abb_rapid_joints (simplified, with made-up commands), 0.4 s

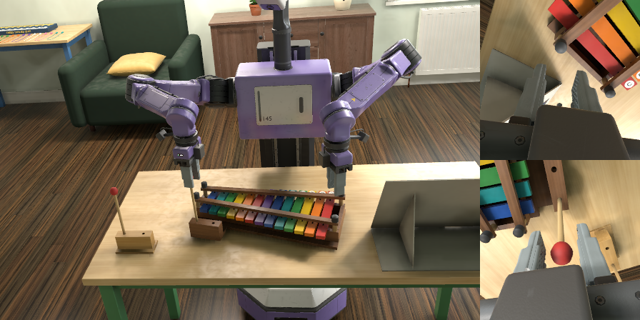R joints 121 55 69 100 -36 -112 1, 505 -266 210, 0 0 -100, 98 -21 0, 38. L joints 132 26 48 88 -25 -89 -1, 545 150 201, 1 0 -100, -93 -36 -1, 32. Torso joints 659. Base. Camera 1673 51 913, -87 -13 -48, -10 99 -8
T_ROB_R: MoveAbsJ [120.7,55.2,68.8,100.2,-36.3,-111.6,0.7], v10, fine, tool0;
T_ROB_R: g_MoveTo 37.7;
T_ROB_L: MoveAbsJ [131.6,25.9,47.9,87.6,-25.1,-88.9,-0.6], v10, fine, tool0;
T_ROB_L: g_MoveTo 31.6;
Set_torso [658.6];
Set_base [0.0,0.0,0.0];

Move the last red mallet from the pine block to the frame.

T_ROB_R: MoveAbsJ [123.9,54.1,70.1,97.0,-30.5,-117.8,3.0], v80, fine, tool0;
